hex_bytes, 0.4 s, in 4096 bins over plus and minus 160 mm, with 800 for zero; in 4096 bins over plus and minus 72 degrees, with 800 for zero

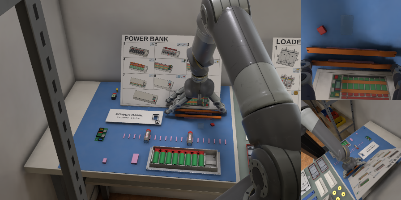R 153 838 1126, 3 98 21, -99 0 14, 152, tips 0 -100 173, 30 123 158, 0 102 172, -30 125 157. Base. Camera 860, -3 57 82, 100 5 0

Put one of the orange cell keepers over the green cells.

89C8336B4800800800000800800800800800800800800800800800800800800800
